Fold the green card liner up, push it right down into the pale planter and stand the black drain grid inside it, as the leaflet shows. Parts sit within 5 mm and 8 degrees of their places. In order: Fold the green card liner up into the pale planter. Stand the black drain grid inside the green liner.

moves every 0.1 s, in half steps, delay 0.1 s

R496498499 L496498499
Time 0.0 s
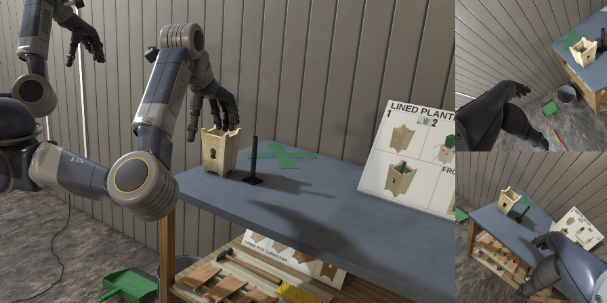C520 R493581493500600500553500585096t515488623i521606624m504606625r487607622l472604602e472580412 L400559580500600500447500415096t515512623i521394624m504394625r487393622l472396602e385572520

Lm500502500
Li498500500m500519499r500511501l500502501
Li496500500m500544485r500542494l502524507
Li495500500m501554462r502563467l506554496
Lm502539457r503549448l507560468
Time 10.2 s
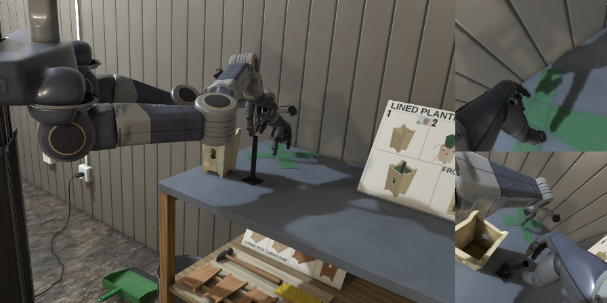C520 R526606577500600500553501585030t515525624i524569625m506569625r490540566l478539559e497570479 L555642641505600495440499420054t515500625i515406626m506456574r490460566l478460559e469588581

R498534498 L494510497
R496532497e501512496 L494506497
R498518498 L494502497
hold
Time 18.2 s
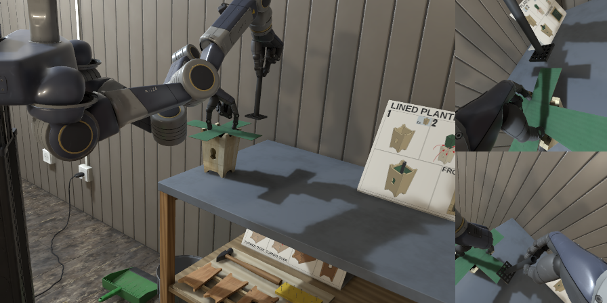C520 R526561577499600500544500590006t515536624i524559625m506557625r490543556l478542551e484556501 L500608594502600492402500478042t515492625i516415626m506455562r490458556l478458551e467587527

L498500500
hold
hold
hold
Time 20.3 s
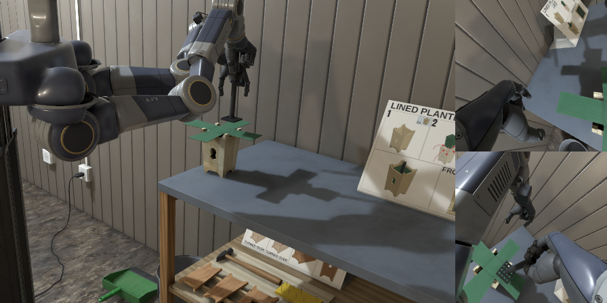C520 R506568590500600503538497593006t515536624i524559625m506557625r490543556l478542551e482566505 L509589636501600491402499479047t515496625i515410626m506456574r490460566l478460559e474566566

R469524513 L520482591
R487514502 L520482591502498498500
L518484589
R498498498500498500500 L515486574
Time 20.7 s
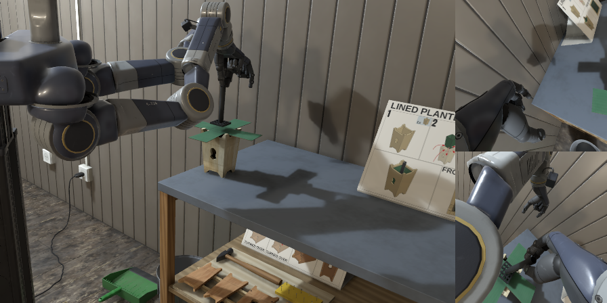C520 R500572593500600504536496593006t515536624i524559625m506557625r490543556l478542551e481571507 L514586657500600492402499478047t515496625i515410626m506456574r490460566l478460559e467561588

L511488553
L506492523
R499498494 L502496502
L503498494
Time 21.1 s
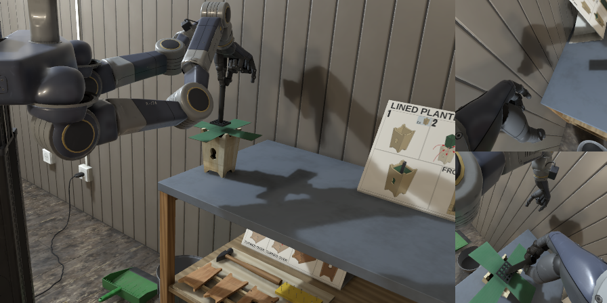C520 R500572594500600504535497593006t515536624i524559625m506557625r490543556l478542551e481571507 L516584668501600492402499478047t515496625i515410626m506456574r490460566l478460559e457557603

hold
hold
hold
hold
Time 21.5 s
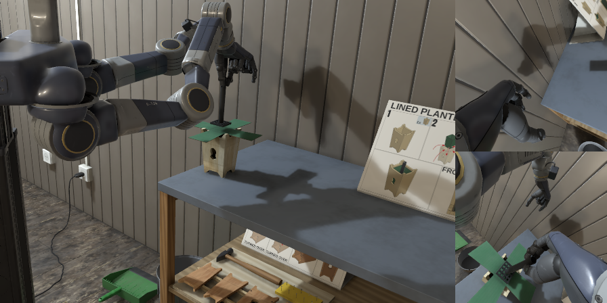C520 R500572593500600504536497593006t515536624i524559625m506557625r490543556l478542551e481571507 L516584667501600492403500478047t515496625i515410626m506456574r490460566l478460559e457557603

L497498493
hold
hold
hold
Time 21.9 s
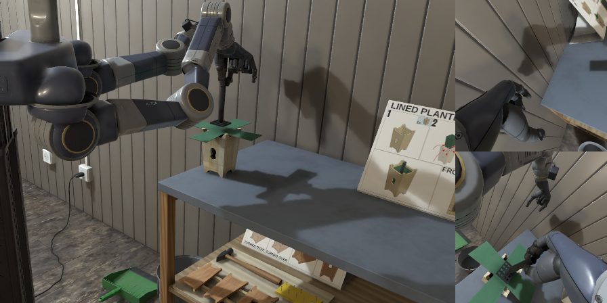C520 R500572593500600504535497593006t515536624i524559625m506557625r490543556l478542551e481571507 L516584667501600492403500478047t515496625i515410626m506456574r490460566l478460559e457557603

hold
R500510498500502500500
R502520498
R501522496 L497498495
R499518496
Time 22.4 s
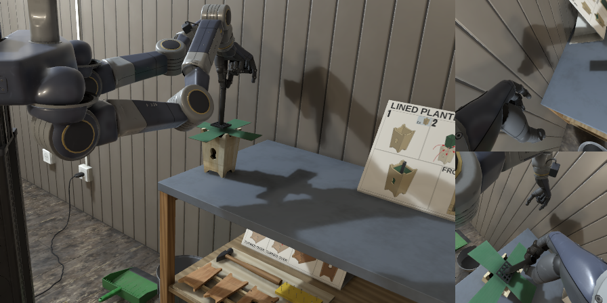C520 R500575593500600503536497593006t515536624i524559625m506557625r490543556l478542551e481573507 L516584667501600492403500478047t515496625i515410626m506456574r490460566l478460559e457557603

R498516498
R498516498
R498518498
R499526496
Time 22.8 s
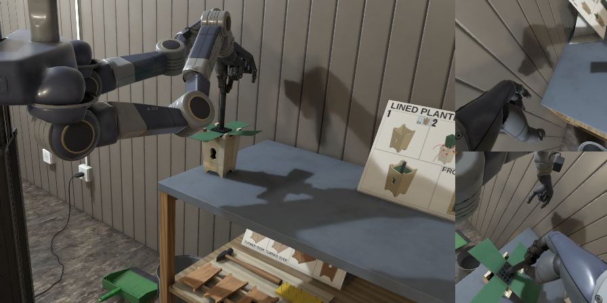C520 R500578593500600504536496593006t515536624i524559625m506557625r490543556l478542551e481576506 L516584667501600492403500478047t515496625i515410626m506456574r490460566l478460559e457557603

R499536496
R501540496
R501550496
R498554498
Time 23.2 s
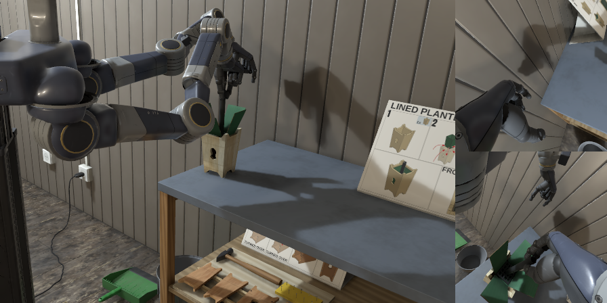C520 R500584593500600504536497593006t515536624i524559625m506557625r490543556l478542551e482580505 L516584667501600492403500478047t515496625i515410626m506456574r490460566l478460559e457557603

R496560497
R496560497
R496556497t503515495m500493496
R499548496
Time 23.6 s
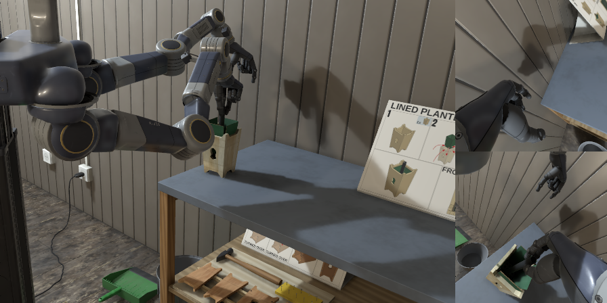C520 R500597593500600503536497593006t515536624i524559625m506557625r490543556l478542551e482590503 L516584667501600492403500478047t515496625i515410626m506456574r490460566l478460559e457557603

R499534496
R498520498
R498514498
R498512498
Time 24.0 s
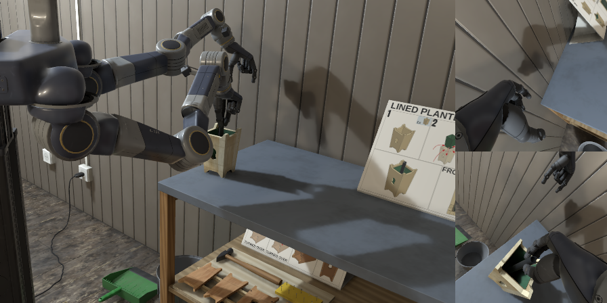C520 R500605593500600504536497593006t516536624i524559625m507556625r490543556l478542551e481595501 L516584667501600492403500478047t515496625i515410626m506456574r490460566l478460559e457557603

R498506498
hold
Rm499494498
hold
Rt501511496i498491496m500496498
